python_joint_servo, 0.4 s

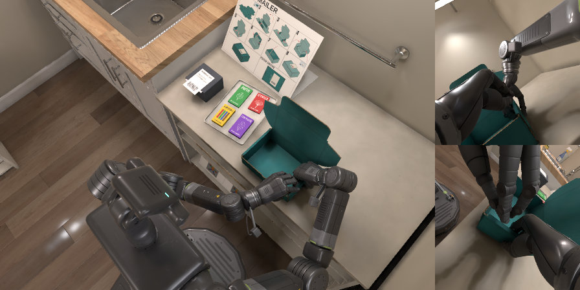R joints 57 21 -34 76 73 -94 -60, 534 -116 811, 0 -4 -100, -6 100 -4, 3, tips 16 42 123, 20 60 125, 4 60 123, -12 60 120, -28 59 109. L joints 29 3 -61 112 -44 -58 55, 475 -119 893, 74 -25 -62, -59 20 -79, 0, tips 14 -41 124, 22 -49 125, 4 -50 125, -13 -51 122, -28 -53 109. Torso joints 227. Base. Camera 100 -290 1979, 24 39 -89, 74 -66 -9
right.servo_j([0.987, 0.364, -0.599, 1.324, 1.278, -1.645, -1.039])
right.gripper.move(0.003)
right.move_thumb(0.016, 0.042, 0.123)
right.move_index(0.020, 0.060, 0.125)
right.move_middle(0.004, 0.060, 0.123)
right.move_ring(-0.012, 0.060, 0.120)
right.move_little(-0.028, 0.059, 0.109)
left.servo_j([0.503, 0.054, -1.067, 1.955, -0.771, -1.017, 0.959])
left.gripper.move(0.000)
left.move_thumb(0.014, -0.041, 0.124)
left.move_index(0.022, -0.049, 0.125)
left.move_middle(0.004, -0.050, 0.125)
left.move_ring(-0.013, -0.051, 0.122)
left.move_little(-0.028, -0.053, 0.109)
torso.move(0.227)
base.move(0.000, 0.000, 0.000)

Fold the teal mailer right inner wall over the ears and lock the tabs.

right.servo_j([0.986, 0.365, -0.601, 1.323, 1.274, -1.645, -1.040])
right.gripper.move(0.000)
right.move_thumb(0.020, 0.075, 0.103)
right.move_index(0.020, 0.042, 0.118)
right.move_middle(0.004, 0.053, 0.120)
right.move_little(-0.027, 0.059, 0.108)
left.servo_j([0.468, 0.073, -1.062, 1.914, -0.828, -0.973, 1.017])
left.move_thumb(0.015, -0.044, 0.124)
left.move_index(0.022, -0.051, 0.125)
left.move_middle(0.004, -0.050, 0.124)
left.move_ring(-0.013, -0.052, 0.122)
